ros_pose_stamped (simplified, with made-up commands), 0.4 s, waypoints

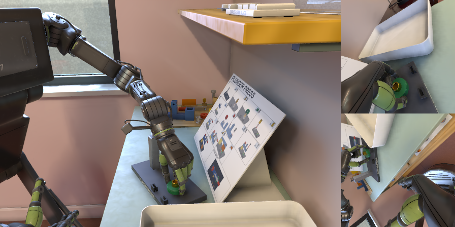R 402 -178 102, -37 91 17, 34 31 -89, 96, tips 15 -12 123, 21 106 124, 4 106 125, -13 107 122, -28 104 102. L 583 58 36, 0 0 -100, -88 48 0, 28, tips 15 -20 124, 15 -83 125, 6 -43 74, -10 -41 66, -22 -39 59. Base. Camera 859 -512 504, -41 84 -37, 90 43 -3
right_pose: {position: {x: 0.4019, y: -0.1783, z: 0.1016}, orientation: {x: -0.589, y: -0.261, z: -0.024, w: 0.765}}
right_gripper: {position: 0.0960}
right_thumb: {thumb_x: 0.0149, thumb_y: -0.0120, thumb_z: 0.1231}
right_index: {index_x: 0.0211, index_y: 0.1056, index_z: 0.1242}
right_middle: {middle_x: 0.0039, middle_y: 0.1063, middle_z: 0.1253}
right_ring: {ring_x: -0.0125, ring_y: 0.1067, ring_z: 0.1216}
right_little: {little_x: -0.0281, little_y: 0.1044, little_z: 0.1022}
left_pose: {position: {x: 0.5833, y: 0.0584, z: 0.0363}, orientation: {x: 0.511, y: -0.860, z: 0.002, w: 0.000}}
left_gripper: {position: 0.0282}
left_thumb: {thumb_x: 0.0149, thumb_y: -0.0199, thumb_z: 0.1241}
left_index: {index_x: 0.0152, index_y: -0.0826, index_z: 0.1255}
left_middle: {middle_x: 0.0061, middle_y: -0.0434, middle_z: 0.0742}
left_ring: {ring_x: -0.0097, ring_y: -0.0406, ring_z: 0.0659}
left_little: {little_x: -0.0215, little_y: -0.0391, little_z: 0.0590}
base: {forward: 0.0000, left: 0.0000, turn_left: 0.000}

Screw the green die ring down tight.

right_pose: {position: {x: 0.4021, y: -0.1781, z: 0.1016}, orientation: {x: -0.590, y: -0.261, z: -0.024, w: 0.764}}
left_pose: {position: {x: 0.5853, y: 0.0592, z: 0.0354}, orientation: {x: 0.375, y: -0.927, z: 0.000, w: 0.001}}
left_gripper: {position: 0.0099}
left_thumb: {thumb_x: 0.0164, thumb_y: -0.0442, thumb_z: 0.1181}
left_index: {index_x: 0.0171, index_y: -0.0556, index_z: 0.1204}
left_middle: {middle_x: 0.0061, middle_y: -0.0435, middle_z: 0.0702}
left_ring: {ring_x: -0.0097, ring_y: -0.0406, ring_z: 0.0629}
left_little: {little_x: -0.0205, little_y: -0.0391, little_z: 0.0560}
base: {forward: 0.0001, left: 0.0000, turn_left: 0.000}
